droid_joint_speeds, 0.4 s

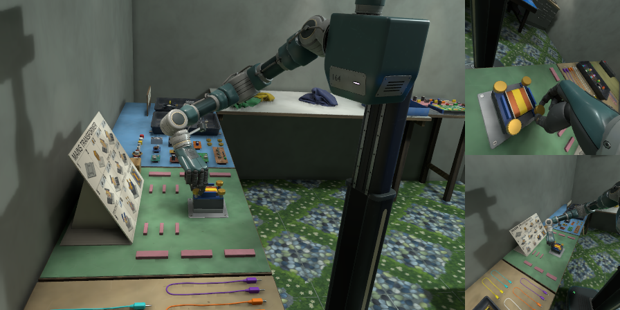R joints 23 51 -40 83 93 -77 -96, 417 -242 86, 0 0 -100, -27 96 0, 7, tips 15 32 124, 16 64 125, 7 44 71, -10 40 63, -21 39 57. Torso joints 870. Base. Camera 898 802 644, -47 -81 -35, -88 48 7

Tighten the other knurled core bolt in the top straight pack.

[-0.08, 0.04, 0.06, 0.06, 0.02, 0.13, 0.16, 1.00, 0.000, 0.000, 0.000, 0.000, 0.000, 0.000, 0.000, 0.000, -0.010, 0.000, 0.001, -0.010, 0.000, 0.002, -0.008, 0.000, 0.000, 0.000, 0.000]
